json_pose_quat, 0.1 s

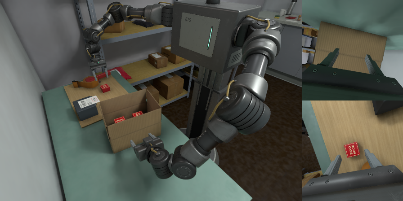R 470 -516 113, 4 31 -95, 99 -13 0, 71. L 554 105 98, -18 -89 -41, 98 -20 1, 80. Base. Camera 797 508 695, -47 -63 -62, -79 61 -2
{"right": {"position": [0.470, -0.516, 0.113], "rotation": [0.104, -0.741, -0.652, -0.118], "gripper": 0.071}, "left": {"position": [0.554, 0.105, 0.098], "rotation": [0.346, 0.653, 0.528, -0.418], "gripper": 0.080}, "base": [0.000, 0.000, 0.000]}

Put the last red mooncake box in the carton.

{"right": {"position": [0.468, -0.531, 0.109], "rotation": [0.104, -0.740, -0.654, -0.118]}, "left": {"position": [0.555, 0.105, 0.098], "rotation": [0.346, 0.653, 0.528, -0.419]}}
